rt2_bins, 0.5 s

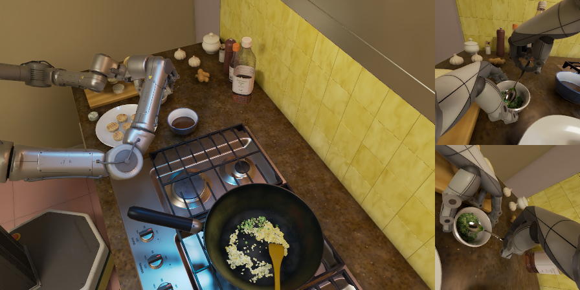R 766 -84 985, 31 -21 -93, 71 70 8, 0, tips 18 40 122, 20 56 124, 7 47 71, -11 46 63. L 714 -30 942, 16 -63 -76, -99 -10 -12, 76, tips 11 -5 134, 25 -100 135, 6 -94 135, -11 -47 60. Camera 285 -993 1814, 40 52 -76, 79 -61 1

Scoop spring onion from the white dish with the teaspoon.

0 127 129 117 157 159 130 254 128 128 128 128 128 128 128 128 128 128 128 128 128 128 128 128 128 128 106 128 128 128 128 128 128 128 128 128 128 128 128
